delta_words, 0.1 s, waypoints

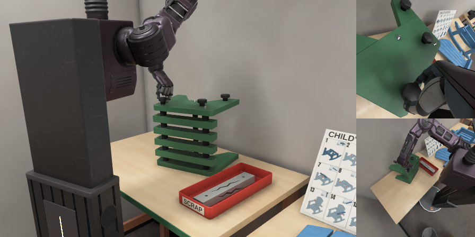R -72 246 1263, -22 97 13, 81 26 -52, 20, tips 12 17 104, 12 60 105, 5 38 53, -8 36 47, -18 35 43. Base. Camera 1290, -1 26 97, 100 4 0

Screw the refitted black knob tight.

R left 2 up 2 away 2 cw 8 close 15t502514497i502487497m500500500r500500500l501499501 B500500500
